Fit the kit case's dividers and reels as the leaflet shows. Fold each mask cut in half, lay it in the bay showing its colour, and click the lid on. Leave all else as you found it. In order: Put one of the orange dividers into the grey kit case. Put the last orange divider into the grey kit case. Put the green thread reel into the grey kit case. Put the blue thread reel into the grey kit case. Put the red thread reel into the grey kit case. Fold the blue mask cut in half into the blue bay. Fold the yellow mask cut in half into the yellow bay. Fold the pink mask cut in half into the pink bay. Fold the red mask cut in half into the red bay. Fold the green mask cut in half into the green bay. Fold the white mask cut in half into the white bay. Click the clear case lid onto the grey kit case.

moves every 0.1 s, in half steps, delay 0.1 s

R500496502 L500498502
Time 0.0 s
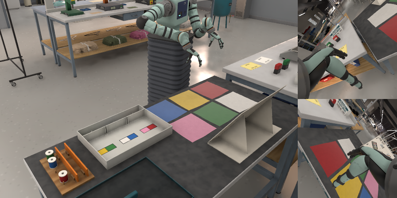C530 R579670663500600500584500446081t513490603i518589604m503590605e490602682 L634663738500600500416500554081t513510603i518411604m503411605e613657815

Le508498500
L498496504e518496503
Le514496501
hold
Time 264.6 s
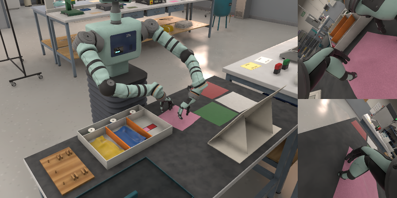C530 R526713581500600500578500562040t513513604i517566605m503566605e447649532 L551706551500600500578500562040t513487604i518435605m503435606e562644634

L494500500
R496500504
Rm501500500
hold
L500498502500498500500
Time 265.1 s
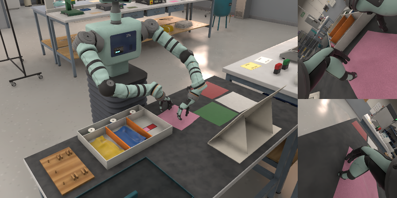C530 R525713581500600500578500562040t513513604i517566605m503566605e447649532 L550707551500600500578500562040t513487604i518435605m503435606e561645633

R498494502 L514500501500490498500
R498490502 L528502502500482498500
R500488500 L530504502498480500500
R502490498 L526504502498480500500
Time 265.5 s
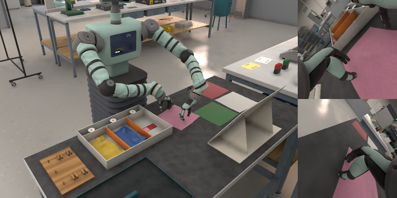C530 R525712582500600500578500562040t513513604i517566605m504566605e447649532 L554707551500600500572500569040t513487604i518435605m503435606e561645634

R504492494500494500500 L518504503500488500500
R506494492502488500500 L510504501
R508496492502486500500 L504504500
R509496489500486500500 L500504500
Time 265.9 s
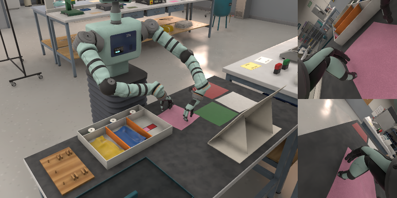C530 R527711580500600500575500567040t513513604i517566605m504566605e448647531 L558709552500600500567500574040t513487604i518435605m503435606e561646636

R509496489500486500500 L496504500
R506498492500486500500 L496502502
R504500496 L498504502
R502500498 L498504502
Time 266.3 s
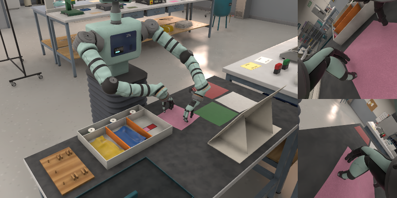C530 R529712578499600500567500574040t513513604i517566605m504566605e451646532 L558711552500600500567500574040t513487604i518435605m503435606e561646635

R500502498 L498504500
R498504500 L496504500
hold
hold
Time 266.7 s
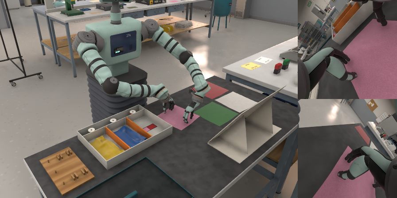C530 R530713578499600501567500574040t513513604i517566605m504566605e451646533 L558712552500600500567500574040t513487604i518435605m503435606e560647635

hold
R498496500500498500500
hold
R496500500 L498500500
R496502502 L498504500
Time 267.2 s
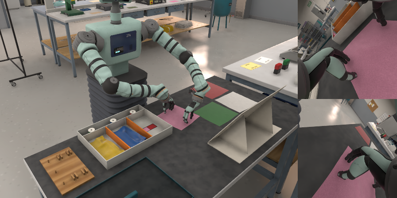C530 R530713578499600501566500575040t513513604i517566605m504566605e451646533 L558712552500600500567500574040t513487604i518435605m503435606e560647635

L498504502
R498500500 L498504502
R498502500 L498506502
Rm499500500 L498508502
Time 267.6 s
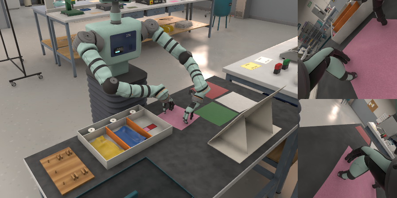C530 R529713578500600501567500575040t513513604i517566605m504566605e451647533 L558713551500600499567501574040t513487604i518435605m503435605e559648634

R498502500
L500506502
R498504500 Lt500499501m500499500
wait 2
Ri501500500 L498506502
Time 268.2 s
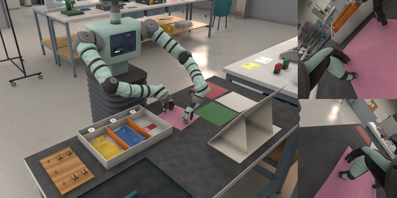C530 R529713578500600501567500575040t512513604i517566605m503565605e451647534 L558713551500600500567500574040t513487605i518435605m503435605e559648634

R498502500m500500501
hold
Rt501500501
hold
Li500499500
Rt502500500
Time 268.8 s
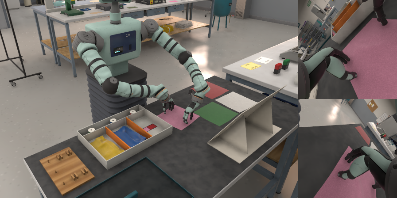C530 R529713578500600500567500575039t512513605i518565605m503565605e451647534 L558713551500600500567500574040t513487605i518435605m503434605e559648634

Rt501503500i500497500m500497500 Lt500496500i500503500m500502500
Rt501506500i500495500m500495500 L498504502t500494500i500505500m500505500
hold
Ri500495500m500497500 L498506502i500505500m500505500
R498504498t501505499i499499500 Lt500498499i500503500m500502500
Rt501513497i499494499m500495499 Lt501490498i500505499
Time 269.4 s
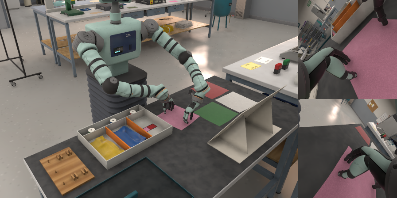C530 R529713578500600500566500575035t512515605i518561605m503564606e451647534 L558713552500600500567500574035t513486605i518438605m503439605e559648634

Rt502520495i499490498m500492498 L498506500500500500500t501482496i500510498m500503499
R498502500t502520495i500489497 Lt502477495i500513497m500505499
Ri500492498m500491498
Rt499489503i501506502m500498501 Lt501490497i499513497m500505499
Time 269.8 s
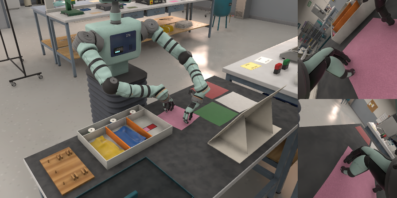C530 R529713578500600501567500575012t514531601i517552603m503560604e451647534 L558713551500600500567500574019t513472602i518440605m503442604e559648634

R498496502 L498496502500500500500m500504499
Lt500497500i500507499m500505500
Rt499494501i500505501m501501501 Lm500504500
Rt499497501i500504501 Lt500497500i500504500m500504500
